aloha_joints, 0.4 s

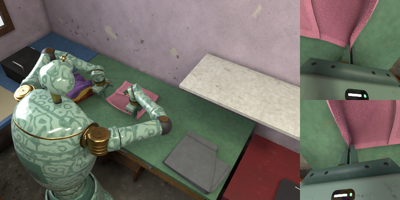R joints 93 37 -89 107 -129 101 -52, 489 -131 40, 0 8 -100, 100 1 0, 5. L joints 111 32 -111 105 -109 79 -41, 496 119 41, 1 -9 -100, -100 -1 -1, 5. Torso joints 233. Base. Camera -351 -821 1296, 57 39 -72, 56 -83 0
[1.930, 0.565, -1.945, 1.828, -1.904, 1.378, -0.721, 0.05, 1.616, 0.648, -1.547, 1.861, -2.244, 1.755, -0.906, 0.04, 0.233, 0.000, 0.000, 0.000]

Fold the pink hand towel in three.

[1.987, 0.525, -1.912, 1.697, -1.817, 1.453, -0.859, 0.06, 1.704, 0.613, -1.533, 1.735, -2.174, 1.810, -1.024, 0.06, 0.233, 0.000, 0.000, 0.000]
